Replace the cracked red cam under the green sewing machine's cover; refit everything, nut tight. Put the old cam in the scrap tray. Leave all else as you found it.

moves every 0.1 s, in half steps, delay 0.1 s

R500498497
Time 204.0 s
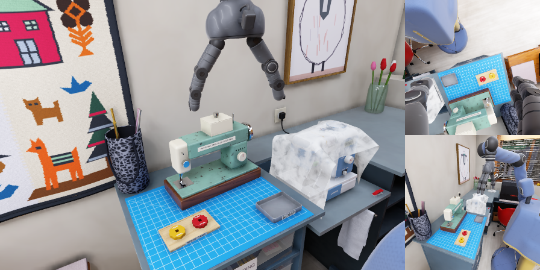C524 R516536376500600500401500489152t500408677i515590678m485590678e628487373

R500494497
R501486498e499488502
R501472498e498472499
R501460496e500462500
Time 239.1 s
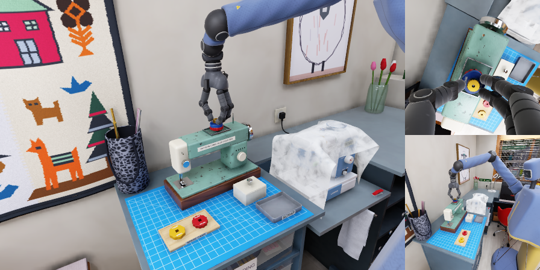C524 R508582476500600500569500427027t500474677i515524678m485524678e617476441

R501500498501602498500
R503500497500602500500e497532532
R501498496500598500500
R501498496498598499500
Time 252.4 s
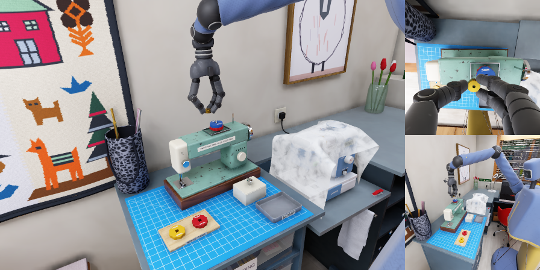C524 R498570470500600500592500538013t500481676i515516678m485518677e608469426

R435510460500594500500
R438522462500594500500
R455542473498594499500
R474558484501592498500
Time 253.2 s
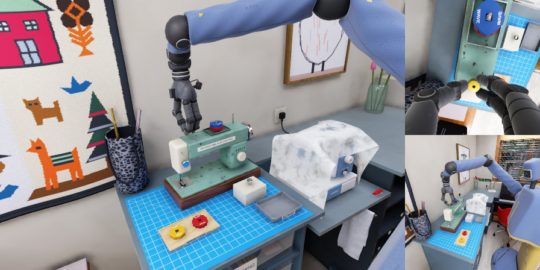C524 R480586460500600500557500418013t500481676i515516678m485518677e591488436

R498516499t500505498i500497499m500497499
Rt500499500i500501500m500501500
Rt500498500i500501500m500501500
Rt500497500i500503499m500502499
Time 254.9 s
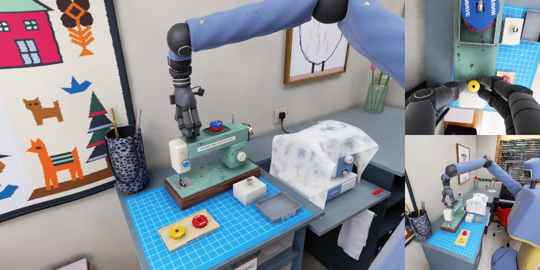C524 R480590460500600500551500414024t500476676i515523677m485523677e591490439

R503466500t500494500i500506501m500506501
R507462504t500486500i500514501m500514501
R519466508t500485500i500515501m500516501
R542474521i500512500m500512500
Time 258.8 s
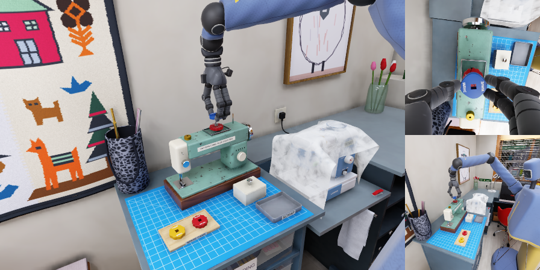C524 R508578476500600500551500414044t500467676i515533678m485533678e617480445

R470498480
R452500471
R440504463
R439512461
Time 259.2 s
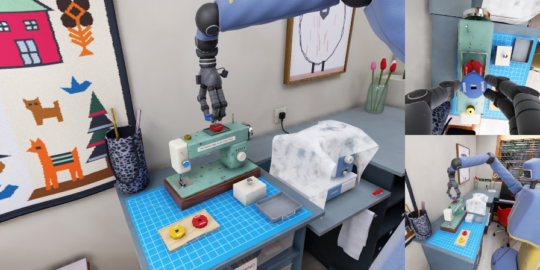C524 R502578472500600500551500414044t500467676i515533678m485533678e611481443

R450516467
R471524482e474516500
R489532491
R500530497
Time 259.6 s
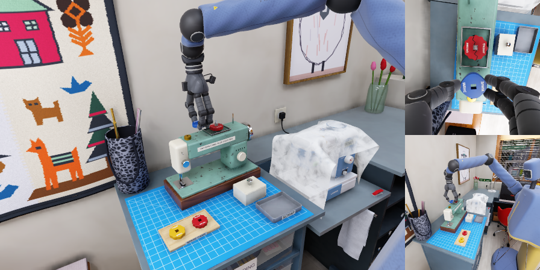C524 R491582466501600500551500414044t500467676i515533678m485533678e601484440

R501526498
R500520497
R498518496t500511497i500490498m500491498
R501510496t500504499i500497499m500497499
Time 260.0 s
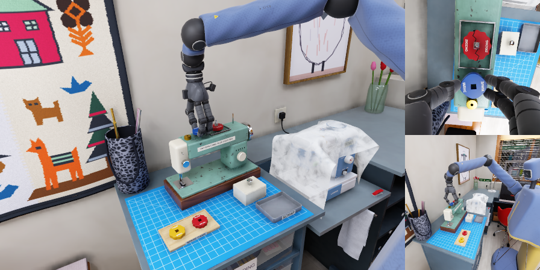C524 R491589466500600500551500414044t500467676i515533678m485533678e601487444

R501502496t500499500i500501500m500501500
R500498497t500498500i500502500m500502500
Rt500497500i500503500m500503500
Rt500496500i500504500m500504500
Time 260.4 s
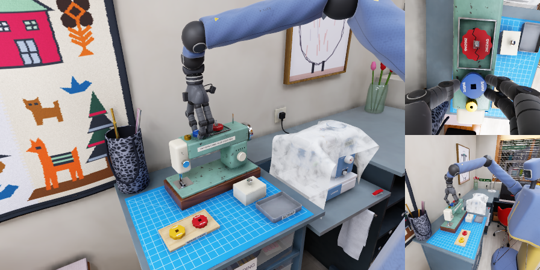C524 R491590466500600500551500414047t500465676i515534678m485535678e601488444

Rt500496500i500505500m500505500
Ri500505500m500503500
hold
Ri500501500
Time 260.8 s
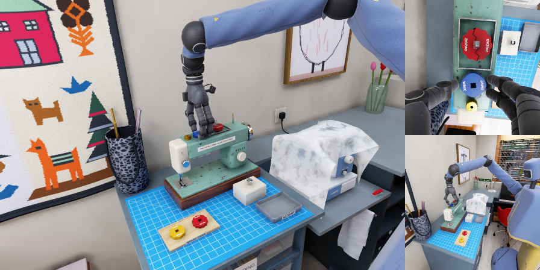C524 R491590466500600500551500414056t500461676i515539678m485539678e601488444

Ri500499500
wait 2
R500482497
R500468497t500497500i500502500m500503500
R504466498
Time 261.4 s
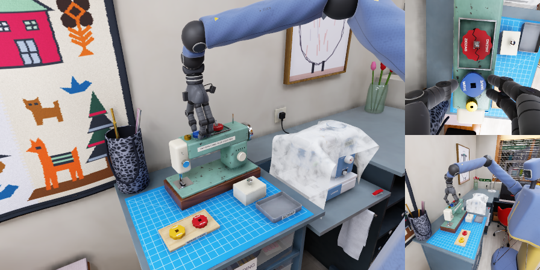C524 R491589466500600500551500414056t500460676i515539678m485539678e601487444

R510476503m500502500
R530484517
R550490528
R561494532
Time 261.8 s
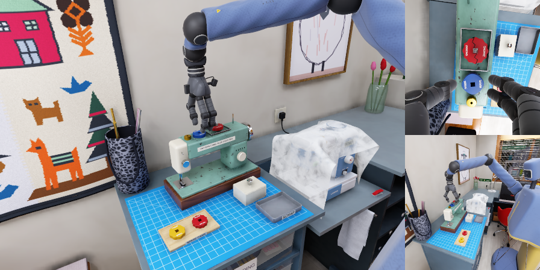C524 R494584468500600500551500414061t500457676i515541678m485541678e604485443

R561498532
R543506523
R522516511e515506513
R506524502
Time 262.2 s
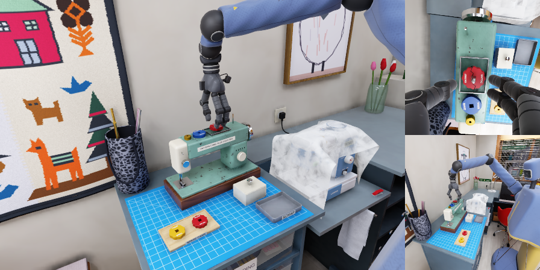C524 R507584475500600500551500414061t500457676i515541678m485541678e616483449

R500522497
R500512497
R501502498
hold
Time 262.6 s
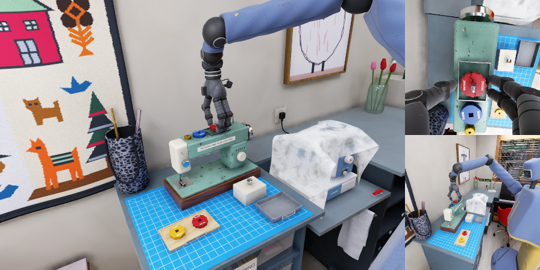C524 R508589476500600500551500414061t500457676i515541678m485541678e617485450

hold
Rt500504500i500496500m500496500
Rt500505500i500495500m500495500
Ri500495500m500495500
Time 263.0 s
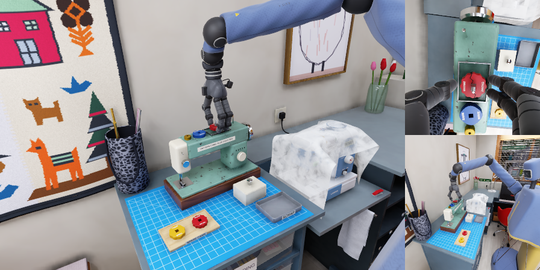C524 R508589476500600500551500414058t500459676i515540678m485540678e617485451

Rt500505500i500495500m500495500
Rt500505500i500495500m500495500
Rt500505500i500499500m500499500
Rt500501500i500499500m500499500
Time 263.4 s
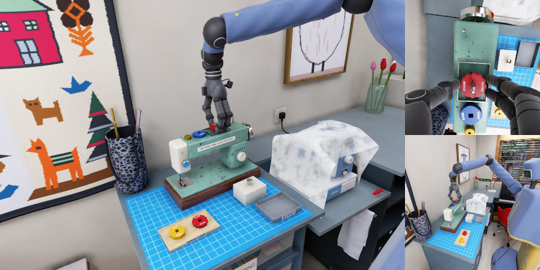C524 R508589475500600500551500414049t500464677i515536679m485536679e617485451

Rt500504499i500496499m500496499
Rt500509498i500491498m500491498
Rt500514496i500487497m500487497
R500496497t500514496
R500484497t500515496i500486497m500486497
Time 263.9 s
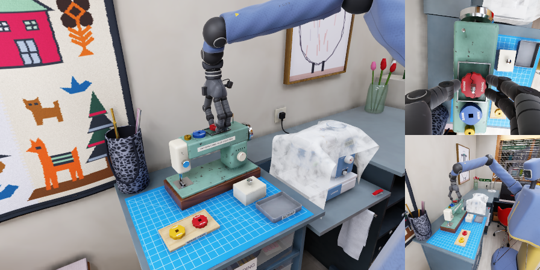C524 R508589476500600500551499414047t500466676i515536678m485536678e617485451

R498470496
R498460496t500515496
R498460496i500490498
R498464496
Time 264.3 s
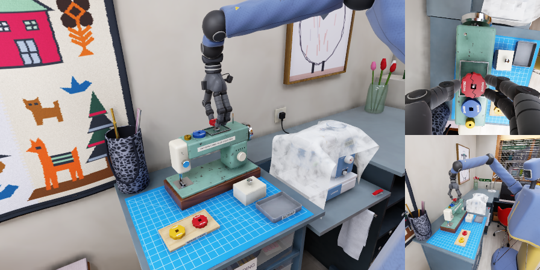C524 R508583476500600500551500414044t500466676i515533678m485534678e617483448

R500470497
R500482497
hold
hold
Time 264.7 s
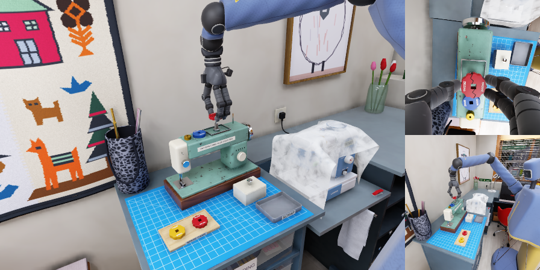C524 R508578476500600500551500414044t500466676i515533678m485534678e617480446

hold
hold
R513498485500492500500
R527496470500484500500
R545494454502476501500
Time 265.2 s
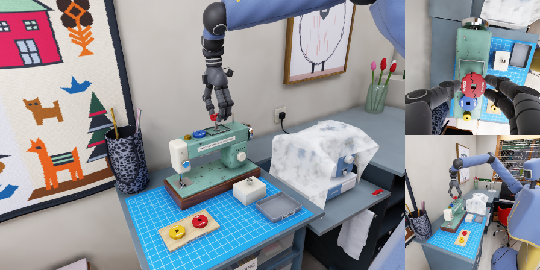C524 R510578474500600500555500416044t500466676i515533678m485534678e618480446

R558496439500468500500e564476501
R564498431500462500500e568474499
R568500426498460499500e570480500
R571504426498460499500e568484502
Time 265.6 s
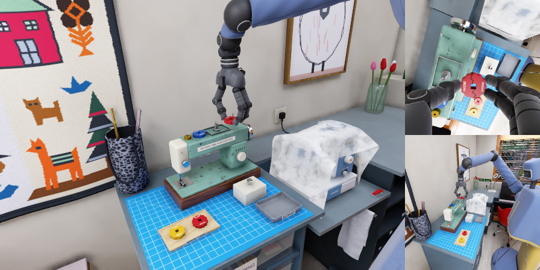C524 R523578460500600501574501433044t500466676i515533678m485534678e632474446

R570512428498460499500e567488503
R568520429498458499500e562494507
R567530431498458499500e555500509
R563542433498460499500e548504514
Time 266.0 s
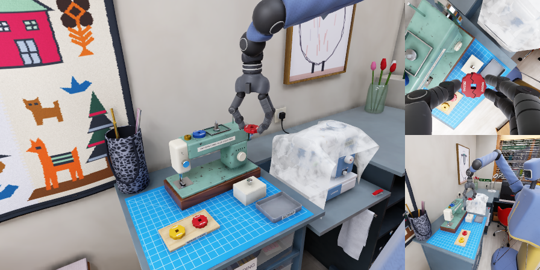C524 R539582445499600501591501459044t500467676i515533678m485534678e648471446

R558552436498460499500e537512518
R549564447498460499500e525518523
R542576455497460497500e511524527
R535586464497460497500e497530532
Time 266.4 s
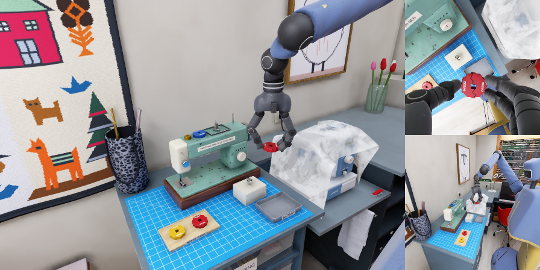C524 R552595432500600501599500490044t500467676i515533678m485534678e656472448

R527592470498460499500e486534535
R519594477499460502500e475538537
R513594485500460500500e467540537
R508592491500462500500e461544535
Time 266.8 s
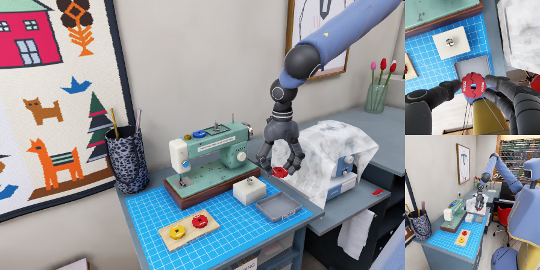C524 R557616427500600500598500521044t500467676i515533678m485534678e653479455

R502584494500466500500e463544532
R500562497500474500500e471536526
R500538497500484500500e483524517
R500516497502492501500e494512511
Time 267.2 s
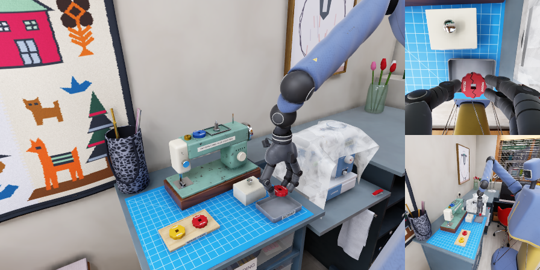C524 R558633426501600500590499543044t500467676i515533678m485534678e644487461

Re501506506
hold
hold
R500512497500498500500
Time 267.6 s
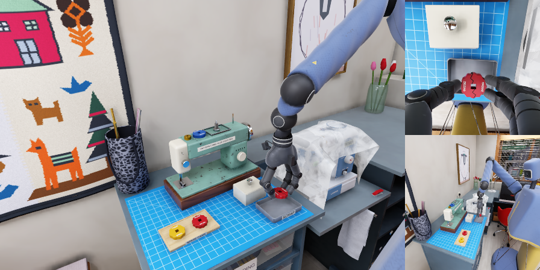C524 R558634426500600500589500545044t500467676i515533678m485534678e643488462

R501526496500496500500
R499534494500494500500e483522514
R499536494500494500500e481520513
R501532496
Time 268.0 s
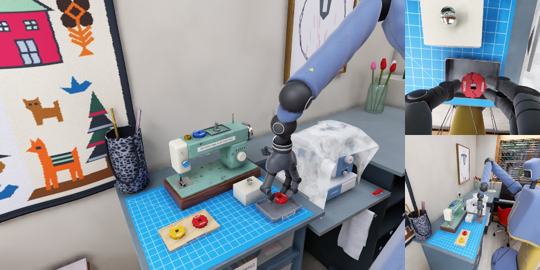C524 R558641426500600500588500548044t500467676i515533678m485534678e640491464

R501528496
R500524497
R500520497t500511497i500492498m500491498
R500510497t500504499i500497499m500497499
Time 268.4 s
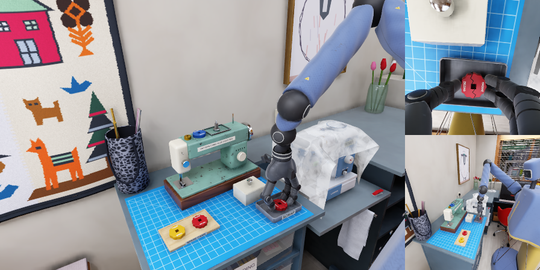C524 R558647426500600500587500549044t500467676i515533678m485534678e636496467

Rt500499500i500501500m500501500
Rt500498500i500502500m500502500
Rt500497500i500504500m500504500
Rt500497500i500504500m500504500
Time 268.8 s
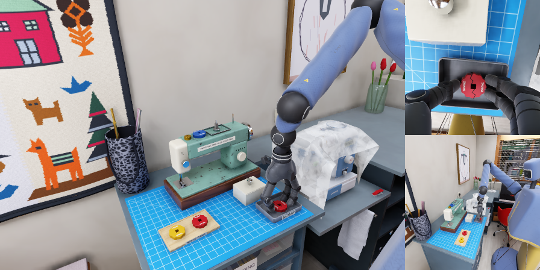C524 R558648425500600500587500549048t500464676i515534678m485535678e635497467

Rt500497500i500504500m500504500
Ri500504501m500504501
Rt500498500
Rm500503501
hold
Rt500501500i500503500m500503500
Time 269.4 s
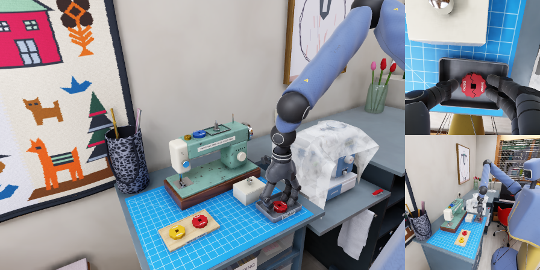C524 R558648425500600500587500549055t500461676i515538678m485539678e635497467

Rt500501500
hold
R501490498
R500472497t500498500i500503501m500503501
R500458497500502500500t500497500i500502500m500501500e524476489
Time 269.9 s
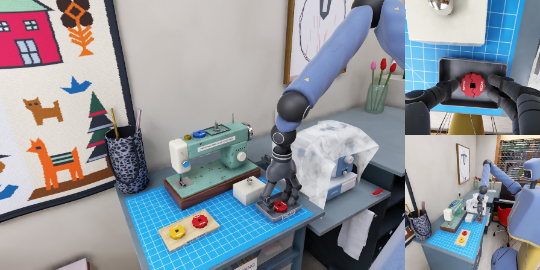C524 R558647426500600500587500549057t500461676i515540678m485541678e636496467

R500454497500508500500t500497500i500501500e527474486
R493462496500512500500m500499500e516482490
R481476495500516500500m500499500e498492493
R458486491500526500500e471502494
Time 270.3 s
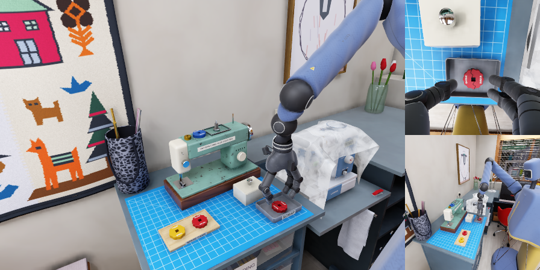C524 R557638425500600500590500543061t500458676i515542678m485542678e640491464

R435490485500540500500e448508494
R416492480500550500500e430514491
R404494478500556500500e421520489
R398494476500560500500e418526487
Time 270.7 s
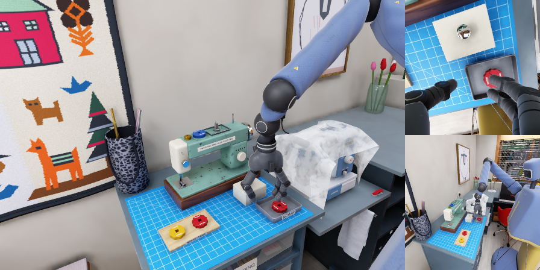C524 R542637422500600500599500511060t500458676i515542678m485541678e629491461

R400496477502562501500e421528487
R400498477502562501500e421530487
R401498479502560501500e420532484
R400498477502560501500e421534482
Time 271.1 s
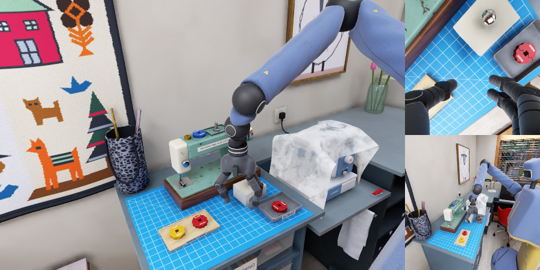C524 R519636418501600500593499464060t500458676i515542678m485541678e610497458

R398498479502560501500e424536479
R401498479500558503500e427538476
R410498480502556501500e432536475
R427498482502546501500e444530480
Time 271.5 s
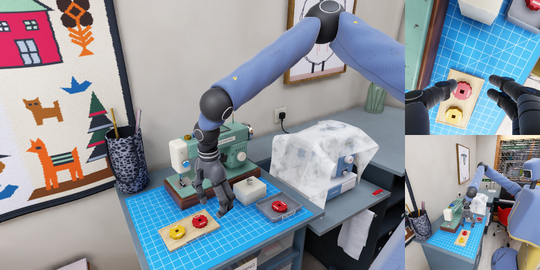C524 R497636414500600500568499426060t500458676i515542678m485541678e593504452

R449500487502530501500
R474498494502516501500
R493498496
hold
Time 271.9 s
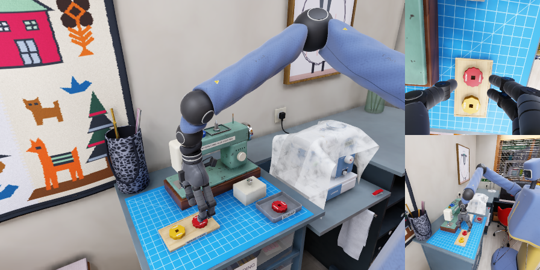C524 R487636411501600500551500414060t500458676i515542678m485541678e583509448

R501498498
hold
R501510498
R501526498
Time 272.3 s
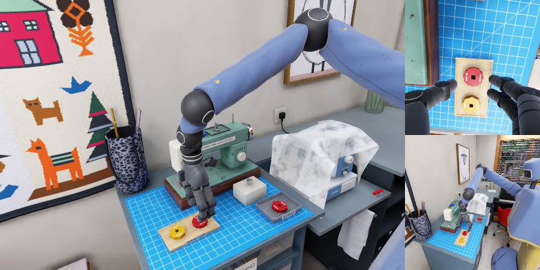C524 R487636412500600500551500414060t500458676i515542678m485541678e583509448

R501538498
R503538500
R503532500
R503526497
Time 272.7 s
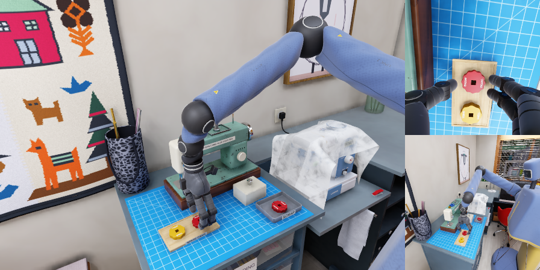C524 R488645412500600500551500414060t500458676i515542678m485541678e581514450

R500516497
Rt500499501
hold
hold
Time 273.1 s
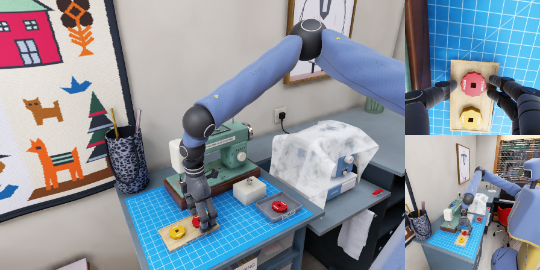C524 R488647412500600501551501414060t500459676i515542678m485541678e580516451

R501502498t500498501
Rt500503501i500496500m500496500
R500500497t500504500i500495500m500495500
Rt500505500i500495500m500495500
Rt500505500i500495500m500495500
Rt500505500i500495500m500495500
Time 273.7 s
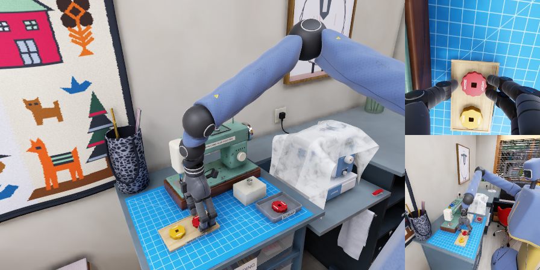C524 R488647412500600501551501414054t500460677i515538678m485537678e581516451

Rt500505500i500495500m500495500
R503502497t500505500i500495500m500495500
Rt500501500i500495500m500495500
Rt500503499i500498499m500498499
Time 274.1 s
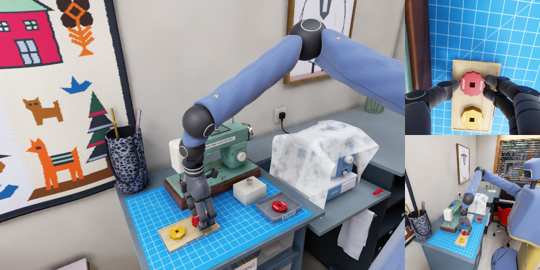C524 R488647412499600501551501414047t500463677i515533678m485532678e581515451

Rt500508498i500496498m500496498
Rt500513497i500493498m500493498
Rt500514497i500492498m500492498
R503500497
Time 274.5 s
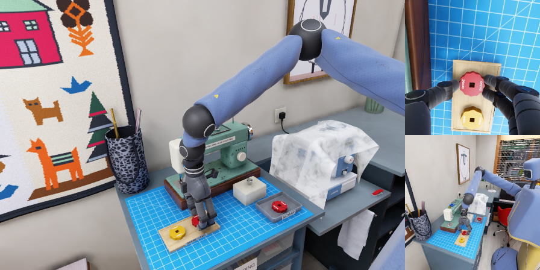C524 R488647412500600501551501414045t500463676i515531678m485531678e581516451

R501490496
R500476497i500492498m500492498e507488498
R501462498e511480496
R501456498e512476495
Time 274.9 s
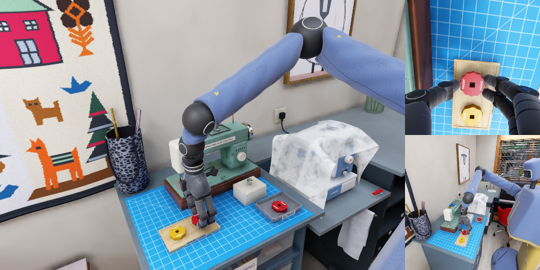C524 R488644412500600500551500414044t500464676i515531678m485531678e581514450

R500462497e509482495
R500472497e507488498
R501486498t500506499i500494499m500494499e503496500
Rt500497503i500501502m500502502e502500501
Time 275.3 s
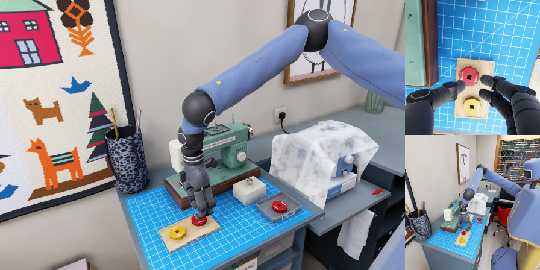C524 R488636412500600500551500414025t500476674i515524676m485523676e584509449

Rt500499503i500500502m500500502
Rt500500502i500500502m500500502
Rt500503501i500497501m500497501
Rt500504500i500496500m500496500
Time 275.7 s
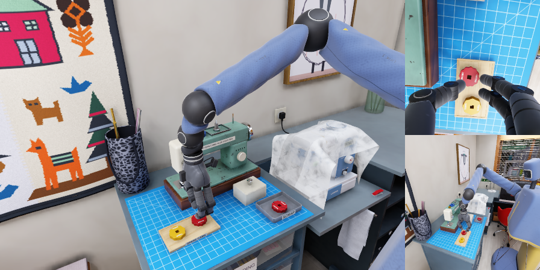C524 R488636412500600500551500414025t500476676i515523678m485523678e584509449

Rt500504500i500495500m500495500
Rt500505500i500495500m500495500
Rt500505500i500496500m500496500
Rt500504500i500495500m500495500
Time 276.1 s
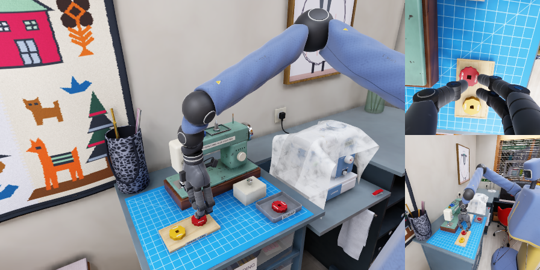C524 R488637412500600500551500414014t500481676i515518678m485518678e584509449

Rt500505500i500495500m500495500
Rt500505500i500495500m500495500
Ri500495500m500495500
Rt500505500i500495500m500495500
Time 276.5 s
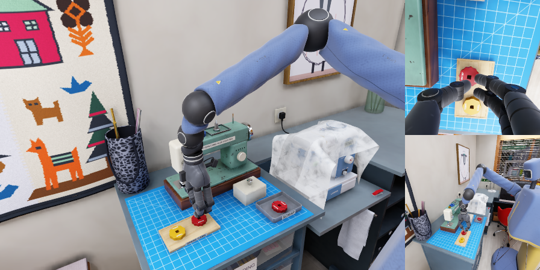C524 R488637412500600500551500414003t500487676i515513678m485512678e584509449

R500498500500508500500t500491500i500508500m500509500
R500498500500524500500t500482500i500518500m500519500
R500500500500534500500t500474500i500525500m500525500
R499500502500538500500t500477500i500523500m500523500
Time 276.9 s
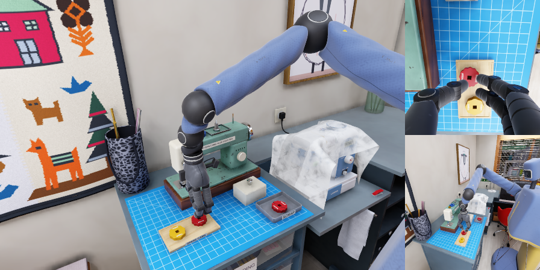C524 R488637412500600500540500409022t500477677i515521678m485521678e584510450

R500500503500538500500
R500502503500538500500i500508500
R500502503500538500500t500498500
R499500502500538500500e498512506
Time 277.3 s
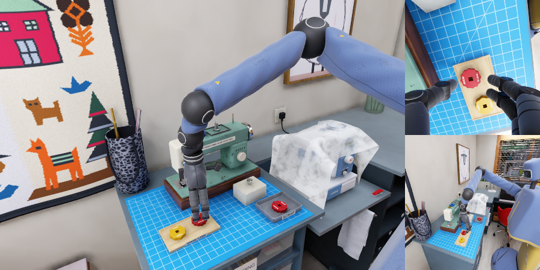C524 R488637413500600500512500401059t500458677i515539678m485540678e584515453

R500500500503538500500
R500500500503538500500
R500500503500538500500
R500500503500540500500
